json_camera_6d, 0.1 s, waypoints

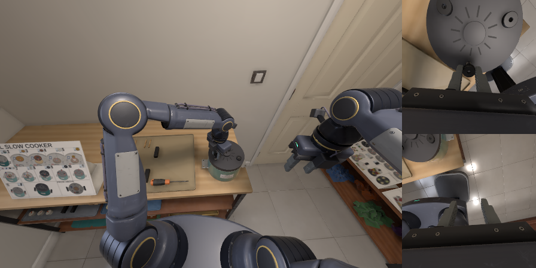R 295 103 408, 0 68 74, 99 8 -7, 48. L 77 100 655, 0 68 74, 58 60 -55, 24. Base. Camera 1593, 0 -68 -74
{"right": {"position": [0.295, 0.103, 0.408], "rotation": [0.110, -0.731, 0.674, 0.994, 0.082, -0.074], "gripper": 0.048}, "left": {"position": [0.077, 0.100, 0.655], "rotation": [0.812, -0.430, 0.394, 0.583, 0.599, -0.549], "gripper": 0.024}, "base": [0.000, 0.000, 0.000]}

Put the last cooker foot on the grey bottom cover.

{"right": {"position": [0.296, 0.103, 0.408], "rotation": [0.111, -0.731, 0.673, 0.994, 0.082, -0.076], "gripper": 0.048}, "left": {"position": [0.076, 0.115, 0.672], "rotation": [0.812, -0.431, 0.393, 0.583, 0.599, -0.549], "gripper": 0.014}, "base": [0.000, -0.001, 0.000]}
